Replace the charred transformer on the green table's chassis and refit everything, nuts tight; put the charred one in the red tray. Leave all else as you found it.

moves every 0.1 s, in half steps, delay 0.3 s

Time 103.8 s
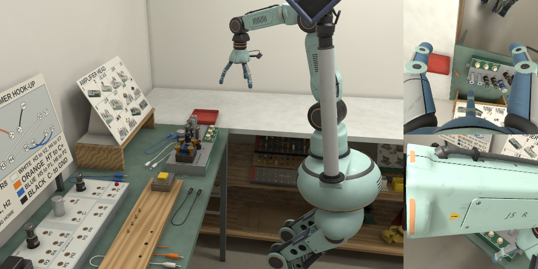C526 R540635676500600500454500411142t500418647i571541647m429541647e604557618

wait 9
R500500500500502500500t500501500i499500500m501500500
R497504492500516500500t500512500i490494500m510494500
R494508484500536500500
R488514473500562500500t500510499i491495499m509495499
R485518465500586500500t500507499i491495499m509495499
R481520459500598500500t500506500i490495500m510495500
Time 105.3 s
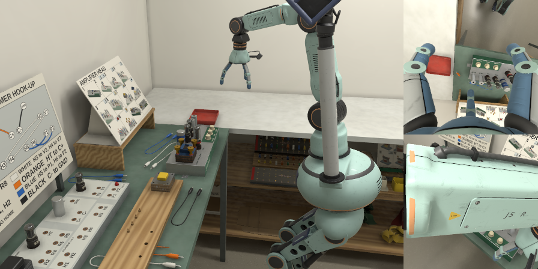C526 R540636675500600500446500416133t500426647i564537647m436537647e604557617

R480522456499604502500t500505500i490494500m510494500
R479522458499606502500t500506500i489494500m511494500
R482524457500606500500t500507500i490494500m510494500
R482524457500606500500t500508500i490494500m510494500
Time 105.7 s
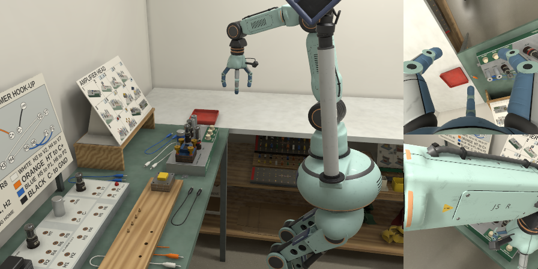C526 R536640667501600500406501465109t500435647i553531647m447531647e604557616

R482524457497606501500t500509500i490494500m510494500
R480522456499606502500t500509500i490494500m510494500
R481522454499606502500t500509500i490494500m510494500
R482522457499606502500t500511500i490494500m510494500
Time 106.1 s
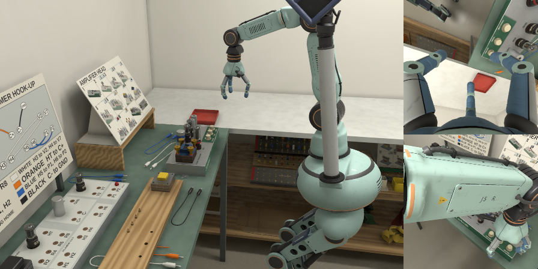C526 R532645657501600501410500543084t500444646i541524647m459524647e605557615

R482522457497606501500t500512500i489494500m511494500
R481522459499602502500t500512500i496497500m504497500
R482520461500594500500t500512500i495497500m505497500
R487516470498574499500t500512500
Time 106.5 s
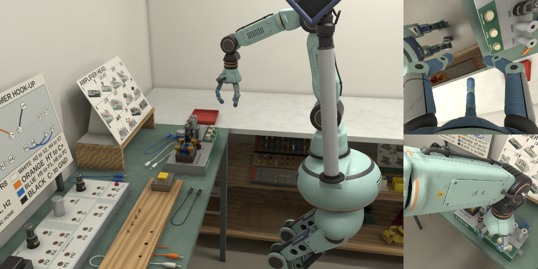C526 R528650648500600500468500595057t500457647i529516647m471516647e604557615

R491510481497550501500t500509497i486492495m514492495
R496504489499524502500t500504500i498499500m502499500
Rt500510497i488493495m512493495
R500500500500502500500t500520492i479488487m521488487
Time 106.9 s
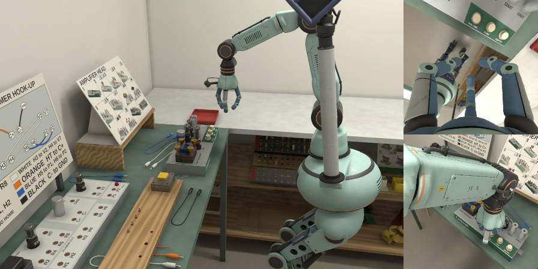C526 R525654640501600500529500596037t500472646i522513647m478513647e601558615

Rt500498501i505503502m495503502
hold
hold
B501503502
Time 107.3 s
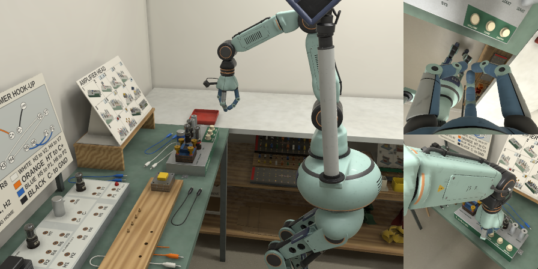C526 R524654639500600500536500593001t500488641i506503639m494503639e601558615

B505508505
B509514510
R496502498 B512520514
B515526518
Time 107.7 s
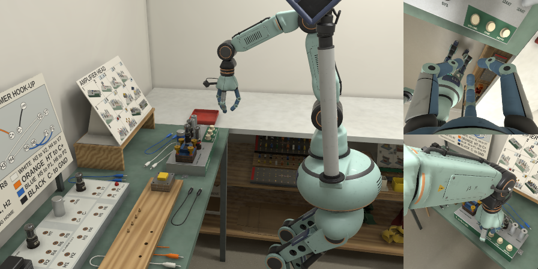C526 R524654639500600500536500593033t500475646i521512647m479512647e601558615

B517531520
B519534522
B519534523
B519534524
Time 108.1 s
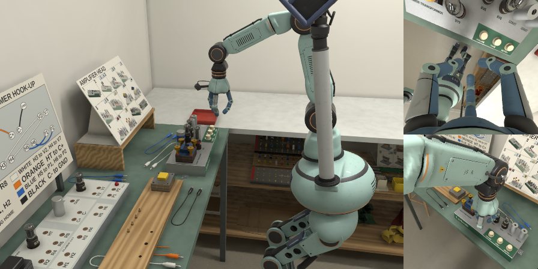C526 R513654629500600500531500595033t500475646i521512647m479512647e593558609

B519533523
B518531521
B516528519
B513522515
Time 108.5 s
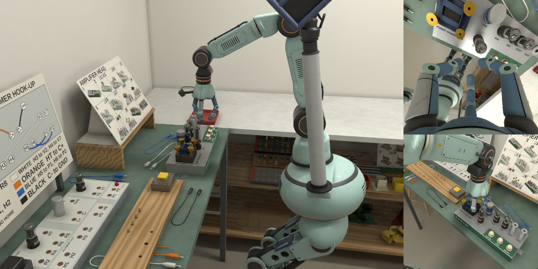C526 R498655611500600500525500597033t500475646i521512647m479512647e578558598

B510517512
B506510507
B502504503
hold
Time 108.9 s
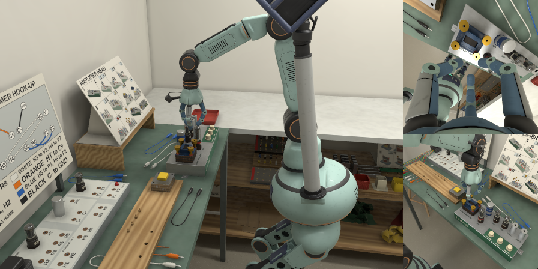C526 R487655598500600500519500598033t500475646i521512647m479512647e567558588

hold
hold
hold
R489510495500488500500
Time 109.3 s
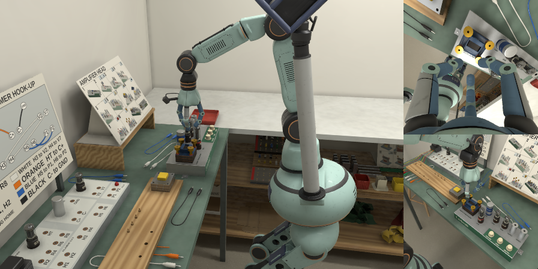C526 R485654596500600500518500598033t500475646i521512647m479512647e565558586

R478522490500474500500
R460538482500456500500
R447552476500442500500
R453564479499446502500
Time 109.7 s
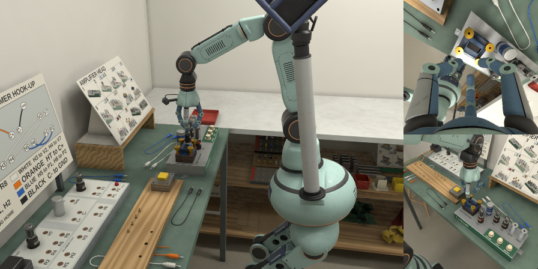C526 R484656595500600500512500599033t500475646i521512647m479512647e564558586

R466568483499458502500
R483556490499476502500
R495538498
R499520502
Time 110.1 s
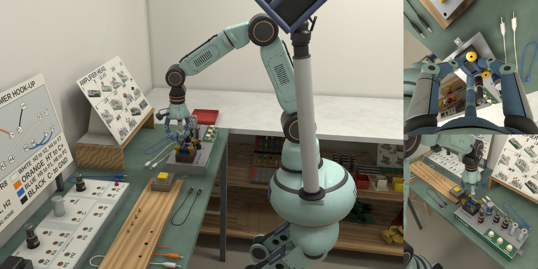C526 R474668591501600500474500597033t500475646i521512647m479512647e552562586

hold
hold
hold
hold
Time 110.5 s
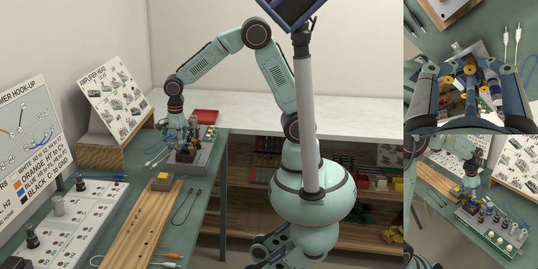C526 R472675590500600500468500595033t500475646i521512647m479512647e546565586

R511500520
R520500533
R529500493
R526500446
R486498439
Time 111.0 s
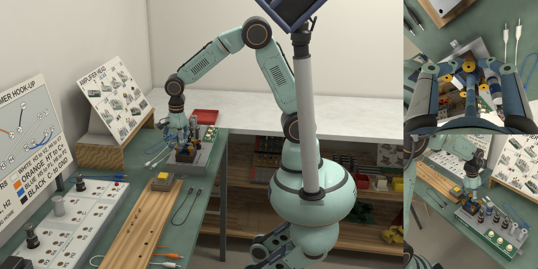C526 R474675592500600499468500595034t500474647i521512647m479512647e546565587

R446500460501500498500
R437502509i495489497
R454500554i498497499
R496500568m512507499
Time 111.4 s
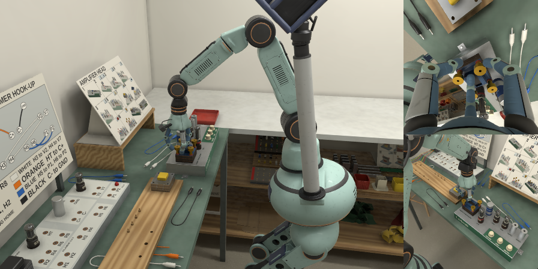C526 R472675584500600500468500595037t500475646i523515647m476511647e545565585

R538502557i500501500m515505497
R568500511m504501499
R573502474t500513497
R523500444
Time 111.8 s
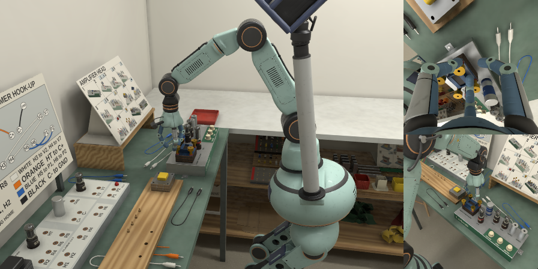C526 R468675594500600499469500595038t500469648i521512646m477512647e542567587

R472502435t500502500m499500501
R438502461t500499501i500490500
R432500505i498486499
R459498552i500495499
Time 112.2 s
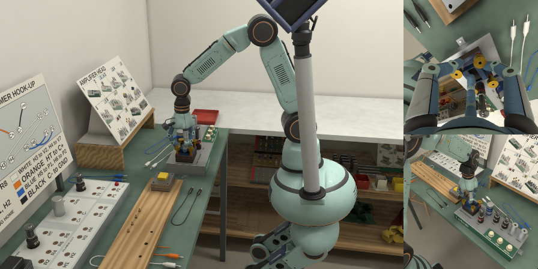C526 R477675588499600500469500595039t500476646i519528647m479513646e550563586

R494502572i501498500m515505498
R537502550m514501497
R571500512t500503499m504500499
R569502474t500512497m499500500
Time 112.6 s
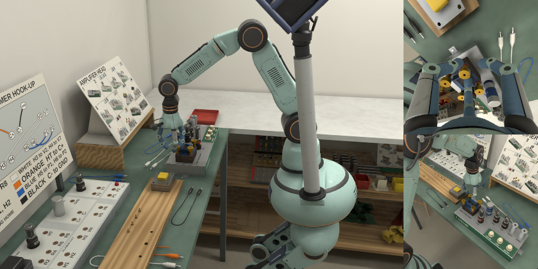C526 R468675593500600500468500595037t500472648i521512646m476513648e542567587

R527498440m498500500
R472500439t500502499
R437502459t500499500i499489499
R437502504i497487498
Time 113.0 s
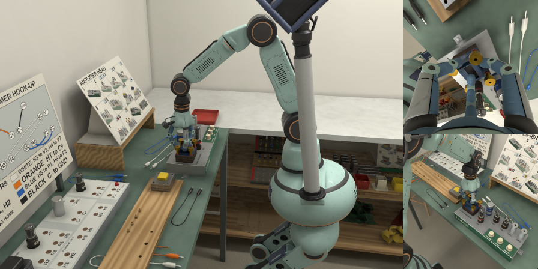C526 R479675591499600500468500595037t500475647i522520648m479513646e550563587

R455500552i499495499
R495502570i501498500m513506499
R539502555m515503498
R568498509m504500500
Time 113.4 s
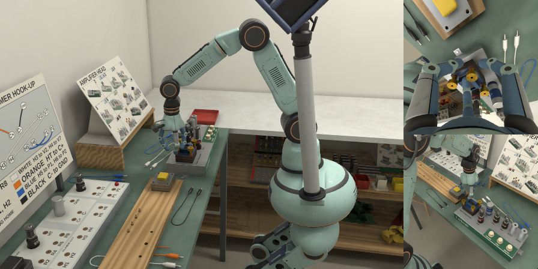C526 R468675589501600500468500595040t500475646i521513646m467510648e542567586

R575500475t500512497
R525498445t500509498m498500500
R472502435t500502500
R438502461i500488499
